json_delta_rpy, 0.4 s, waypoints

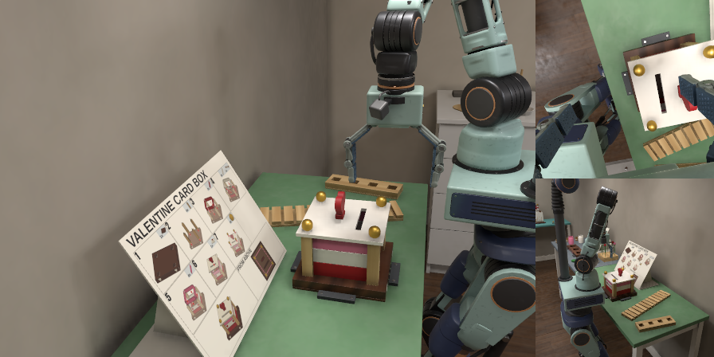R 192 273 1079, -1 0 -100, 99 13 -1, 138. Base. Camera 37 1114 1464, 41 -82 -40, -90 -42 -6

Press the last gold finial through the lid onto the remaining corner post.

{"done": true}
